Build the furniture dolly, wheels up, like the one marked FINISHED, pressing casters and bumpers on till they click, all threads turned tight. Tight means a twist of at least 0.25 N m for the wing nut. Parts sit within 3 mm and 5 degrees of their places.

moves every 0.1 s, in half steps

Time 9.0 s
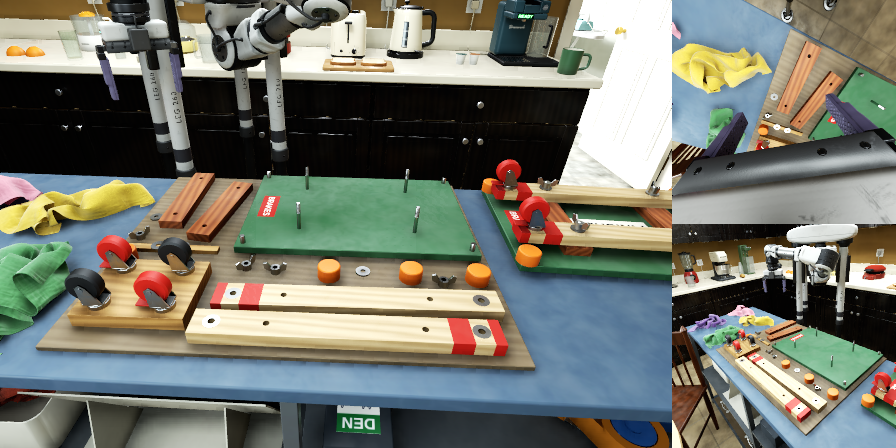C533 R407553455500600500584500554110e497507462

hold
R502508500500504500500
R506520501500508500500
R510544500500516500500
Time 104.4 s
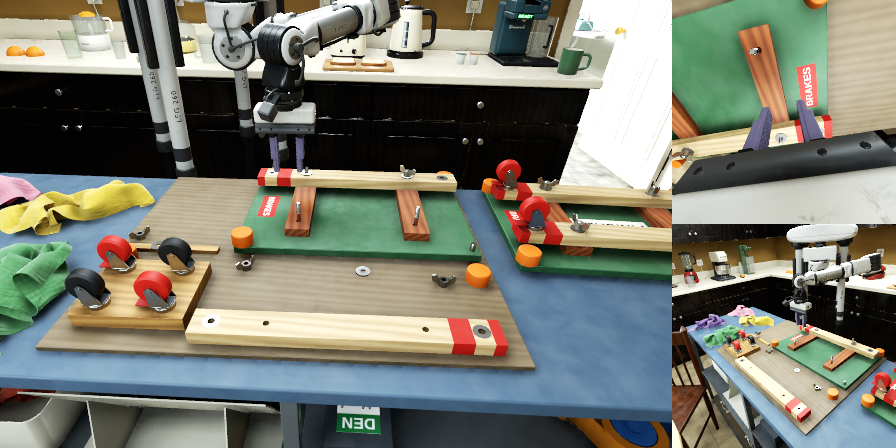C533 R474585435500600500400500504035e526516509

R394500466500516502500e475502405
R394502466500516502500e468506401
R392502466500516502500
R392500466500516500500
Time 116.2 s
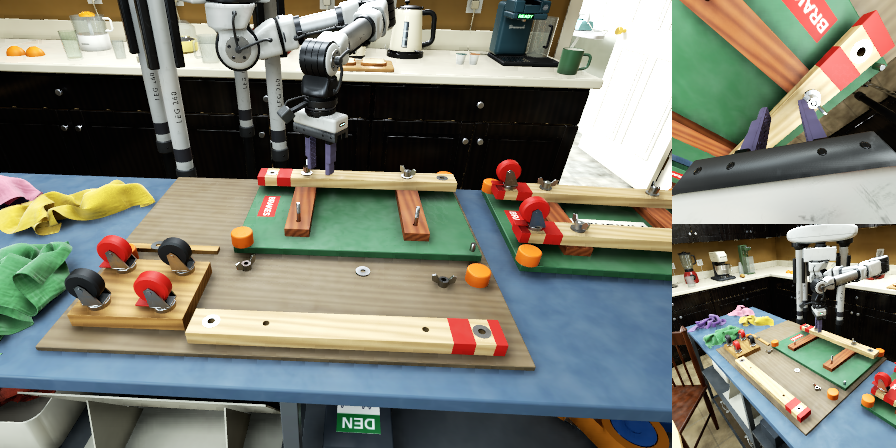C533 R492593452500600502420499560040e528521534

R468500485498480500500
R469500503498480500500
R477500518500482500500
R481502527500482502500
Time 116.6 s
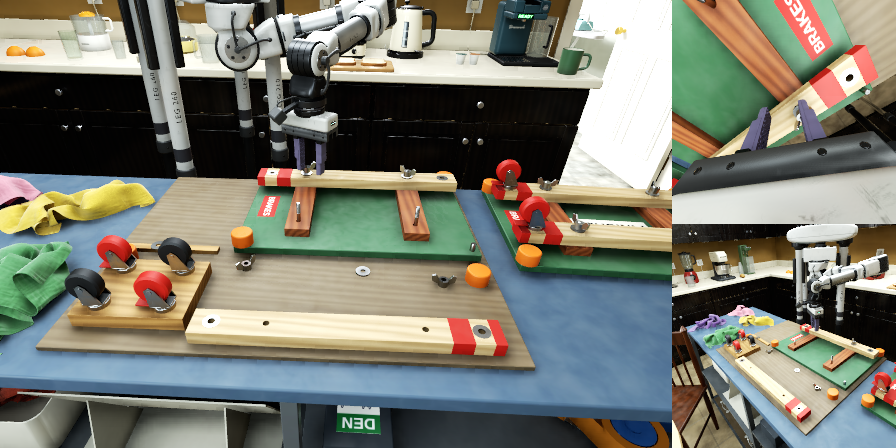C533 R488593452500600501413500550039e528519531

R494502537500480502500
R509500546500480502500
R519500544502480500500
R527500533502480500500
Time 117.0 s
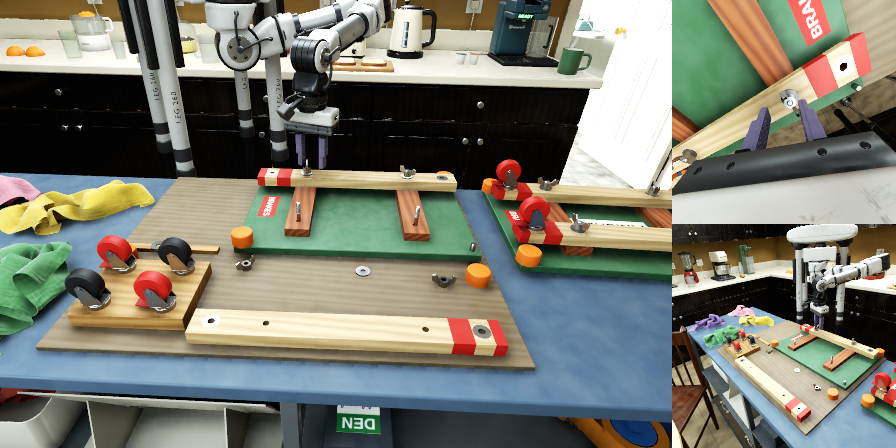C533 R489593461499600501406499535040e526519541

R532500515500480500500
R534500502500482500500
R530500491500482498500
R521500481500480498500
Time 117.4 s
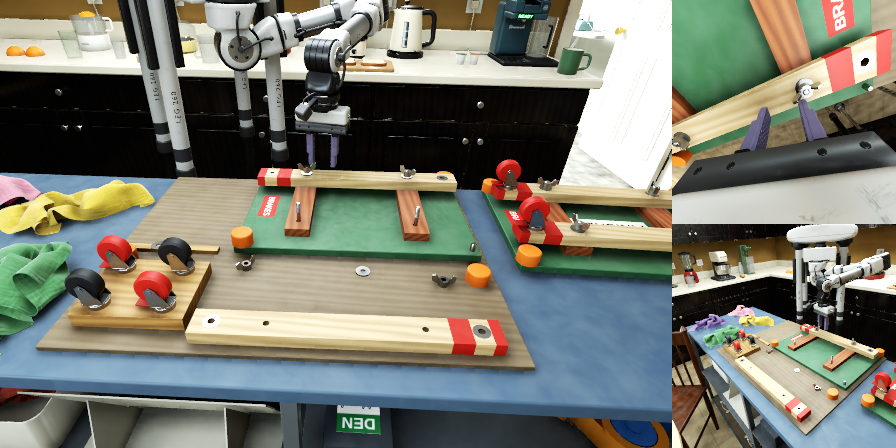C533 R495593461499600501402499522040e525518545

R509500467500480500500
R497500459500482500500
R488500464498482500500
R479500480500480500500
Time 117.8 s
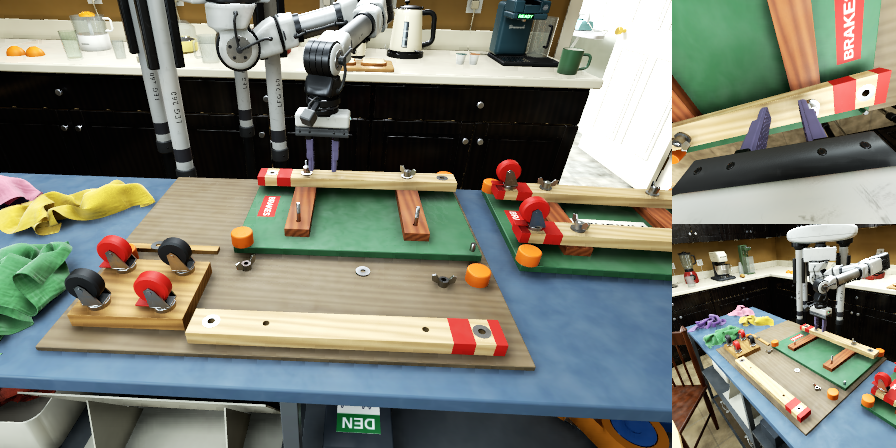C533 R494593454499600501400499510040e527518538

R472500495500480500500
R469502505500480500500
R471502516500480500500
R477500529500480500500
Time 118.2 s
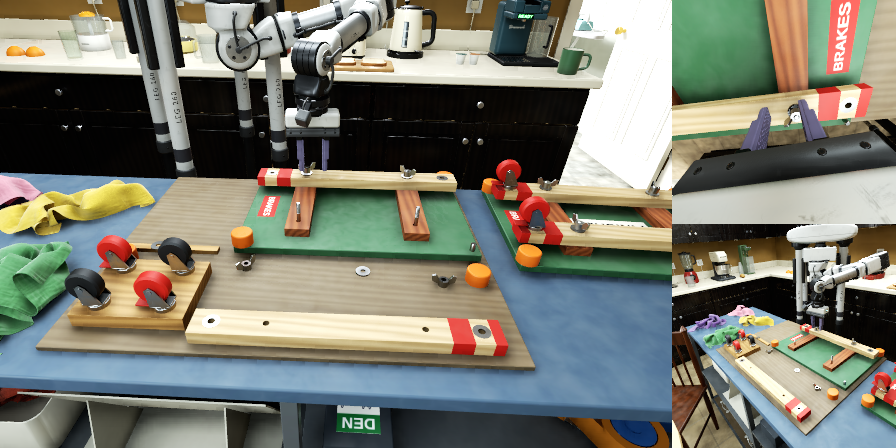C533 R488593456500600501400500493039e527516535

R487500542500482500500
R498500550500482502500
R509500544500482500500
R519500530502480498500
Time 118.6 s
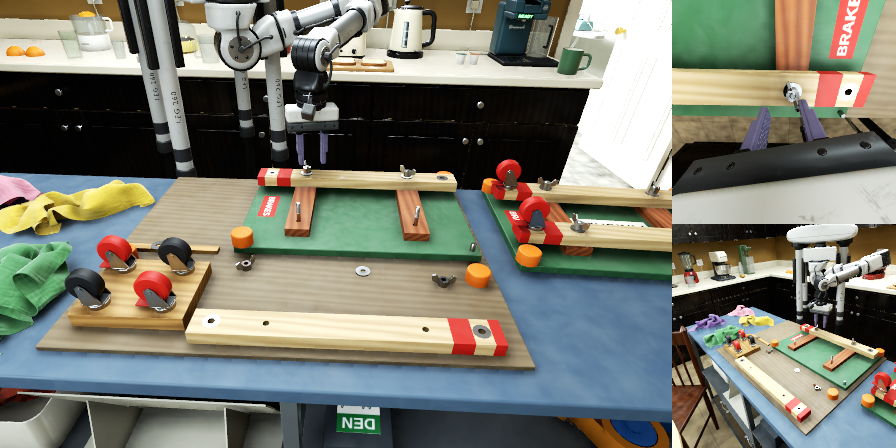C533 R489593464500600500402500479040e524515545

R526500514502482498500
R532500505500482500500
R531500487500480500500
R525500470500478500500
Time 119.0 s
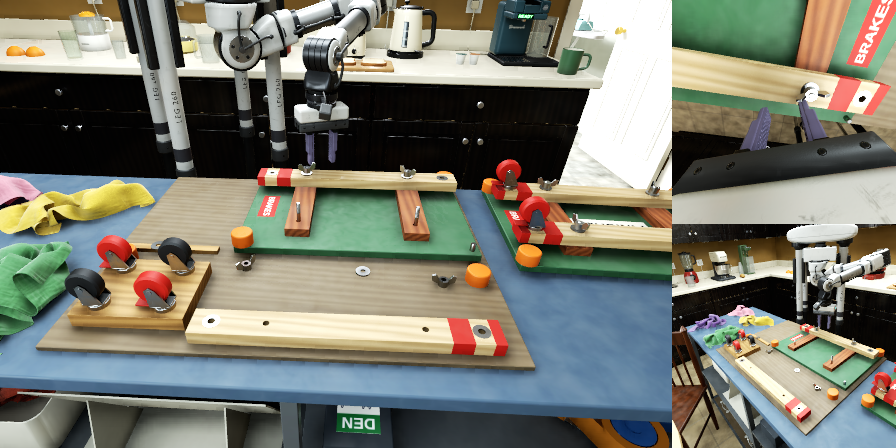C533 R494593464499600501406499465040e523514548

R514500462500480498500
R506500464500480498500
R490500474500480500500
R475502482500482500500
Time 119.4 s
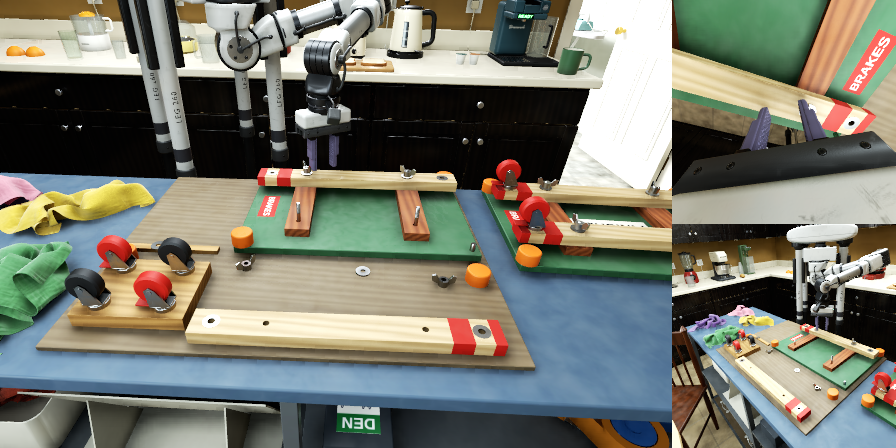C533 R494593458499600501412500453039e525514541

R469502491498482500500e503502480
R469502503498480500500
R466500523500480500500
R465498539500482500500
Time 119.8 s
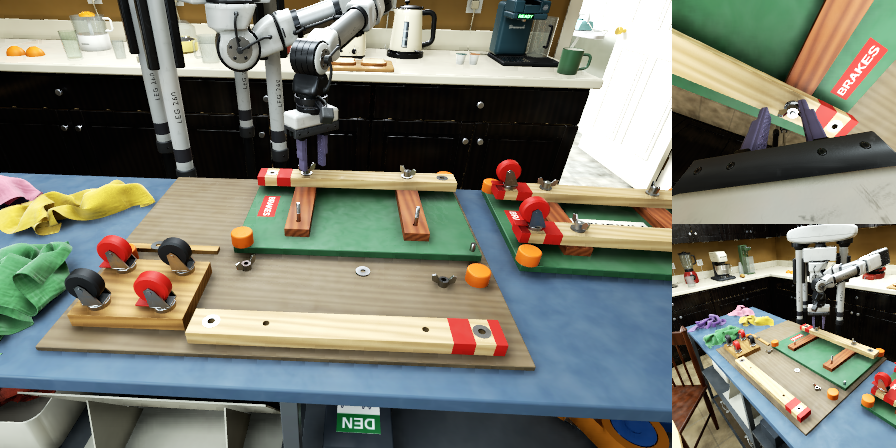C533 R488594459500600501419501441040e525513539

R473500542500482502500
R488500535500482502500
R499500520500488500500
hold
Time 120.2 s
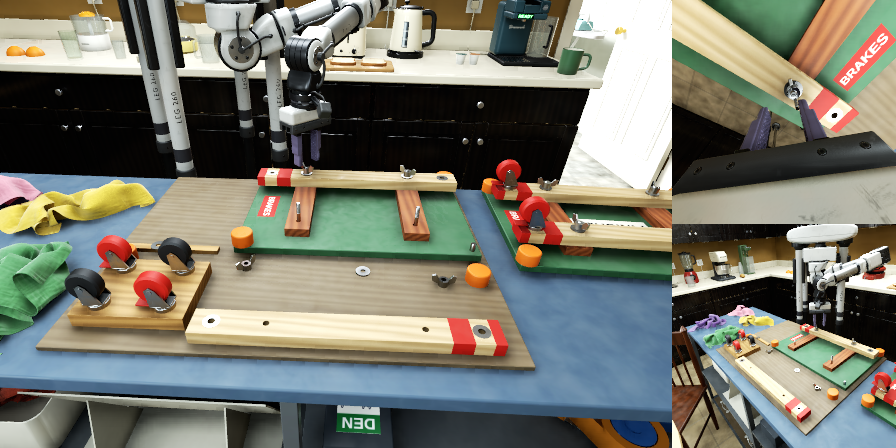C533 R485594466500600500427500432040e523511544

hold
R500500500
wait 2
R501500496500506500500
R502500490500514500500
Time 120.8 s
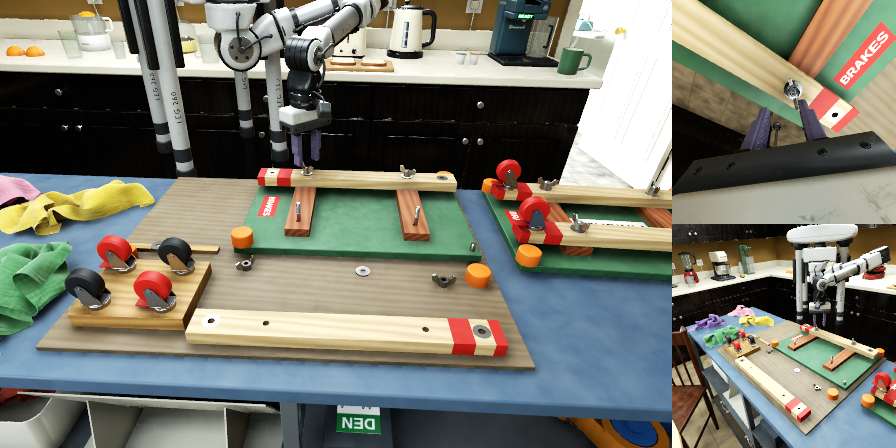C533 R485594465500600500426500433040e523511544

R501500480500528500500
R500502474500540500500
R500504474502542500500
R500508478502536500500
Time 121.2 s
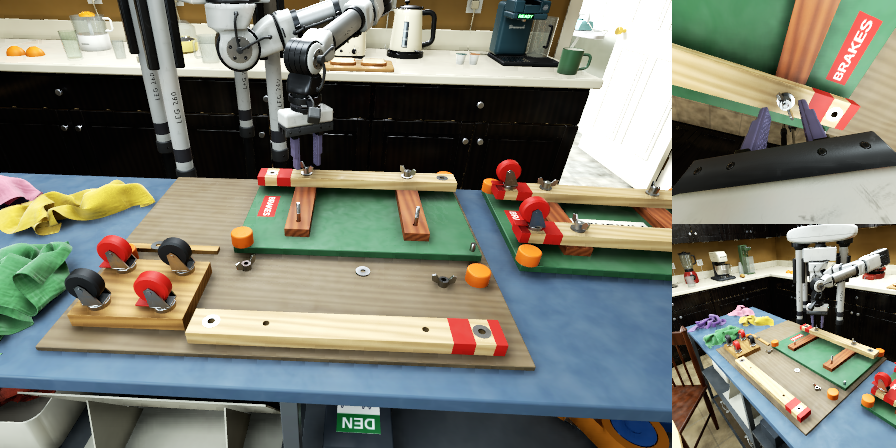C533 R485594460500600501410500457040e525513539

R500514486500524500500
R501516494498512500460
hold
R500504500
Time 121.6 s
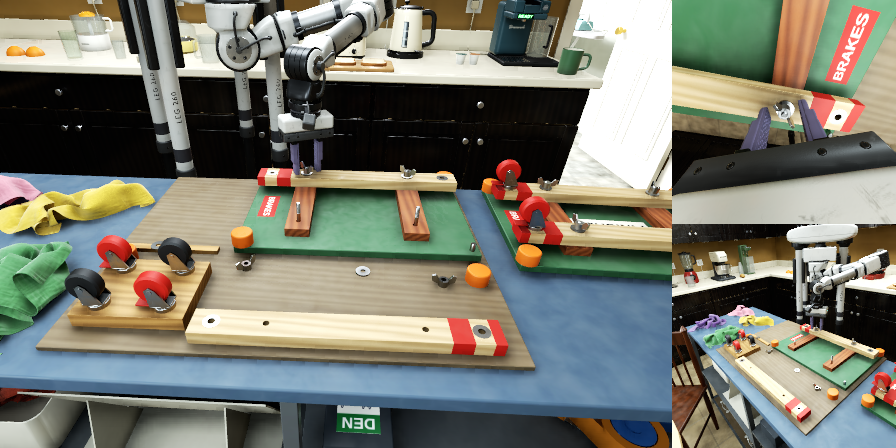C533 R485597459500600500407500464033e526515536

hold
R500500500
hold
R500500500500502500500
R500500500500510500500
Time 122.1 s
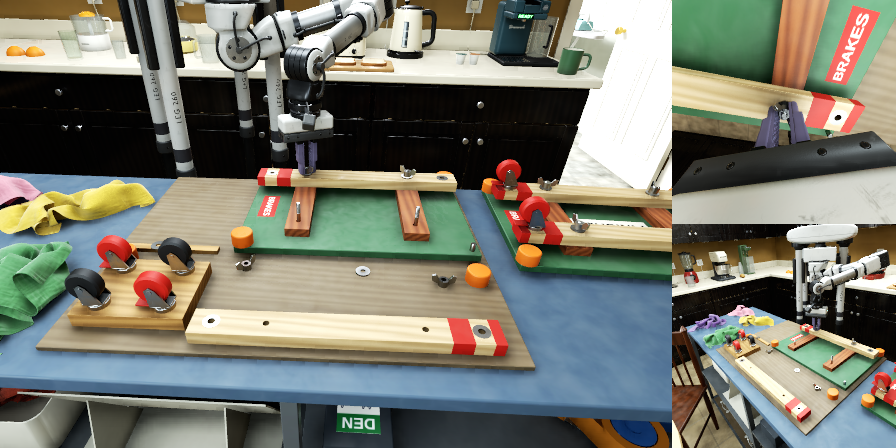C533 R485597459500600500406500465015e526515536

R502500500500524500500
R500500500500548502500
R500500500500570502500
R502498500500584502500
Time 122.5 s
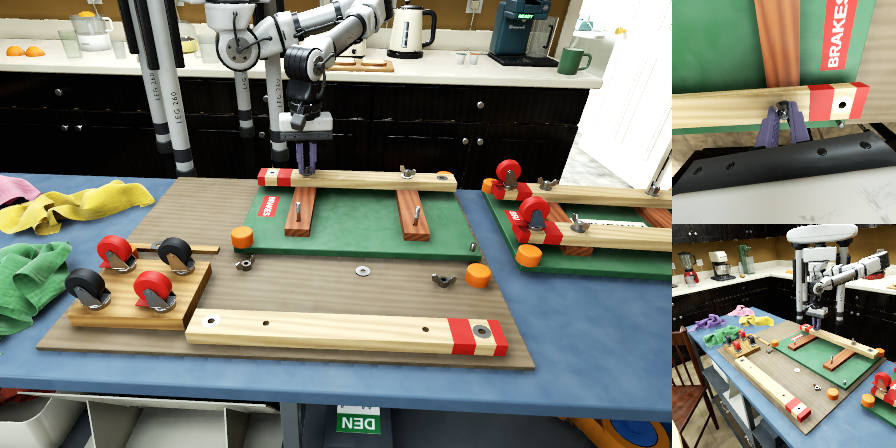C533 R485597459500600500400500497015e527517537

R502498500502590500500
R502498500502590500500e506520501
R502498500500590500500
R502498500500592500500
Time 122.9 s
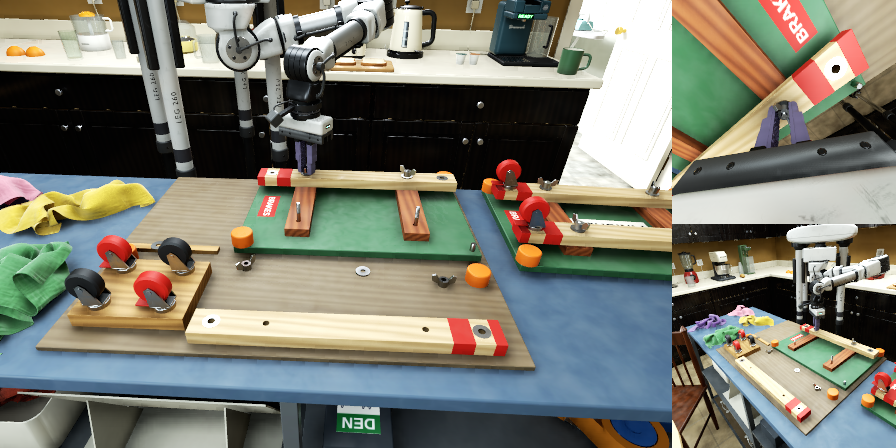C533 R485597459500600501419499558015e527521537

R502498500500592502500
R502498500500592502500
R504498499500590500500
R504498499500586500500
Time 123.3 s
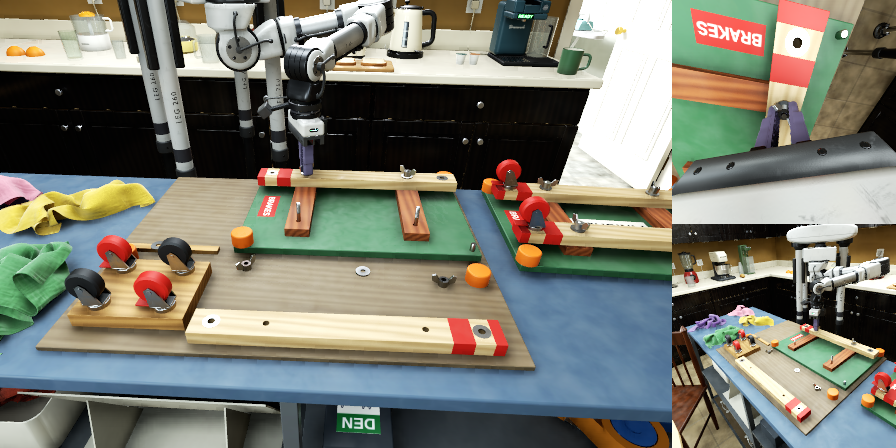C533 R485597459499600501472499596015e528523538

R504498499500580500500
R502498498500560500500
R502498498500538498500
R502498498500520498500
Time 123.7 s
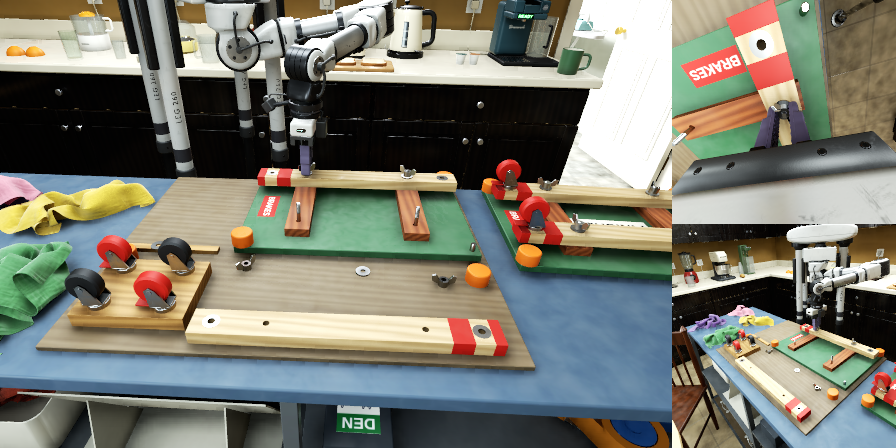C533 R485597459499600501514499599015e528525538

hold
hold
R502498498500504500520
hold
hold
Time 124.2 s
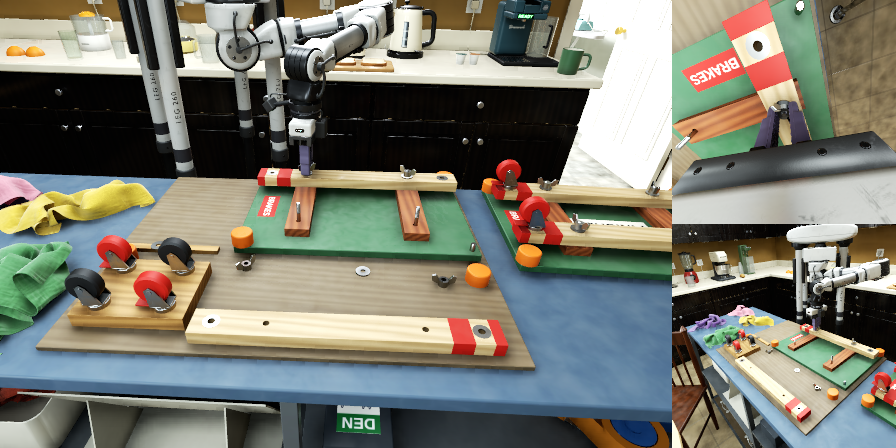C533 R485597459499600501517499599015e528525538

hold
hold
hold
hold
hold
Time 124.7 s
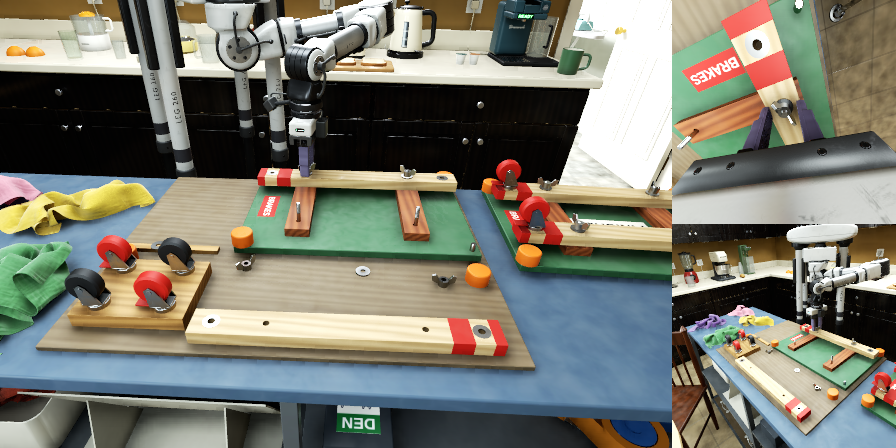C533 R485597459500600501518499598035e528525537

R500488500
R498472498
R493452491
R483442479
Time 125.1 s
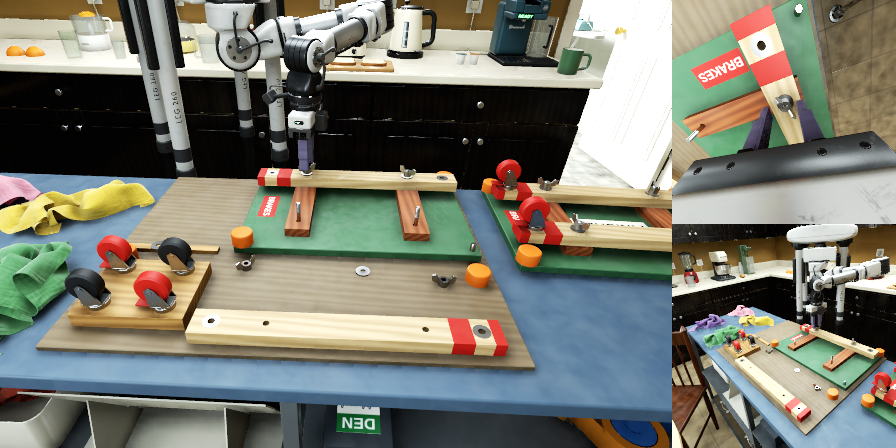C533 R485591458499600501518499598035e528522537

R467456456500498500500
R450478433500496500511
R441494417
R435498412500498500500
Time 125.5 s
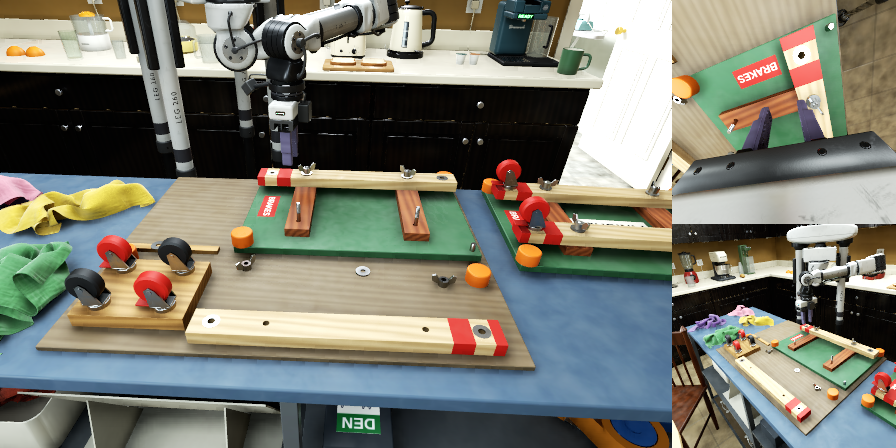C533 R475585445500600501517499599044e528517519

R431500412
R431500412498496500500
R433500412
R435500412498496500500
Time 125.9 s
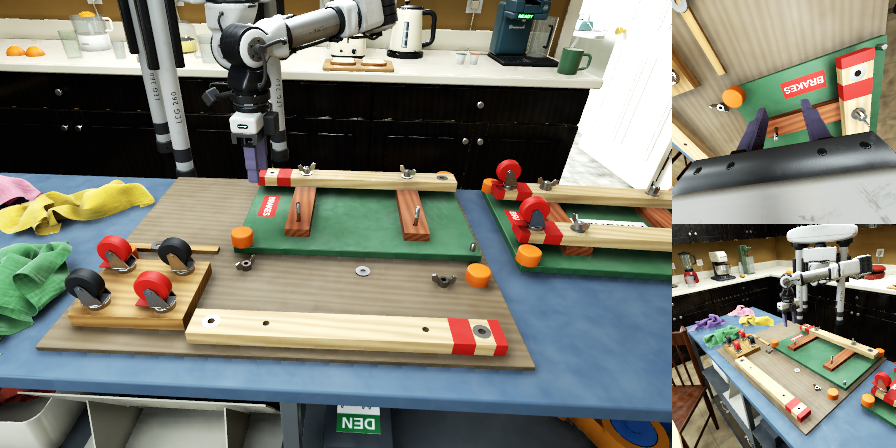C533 R463585429500600501514499599046e522516493

R435500412500496500500
R434500410
R434500410498496500500
R433500412498496500500
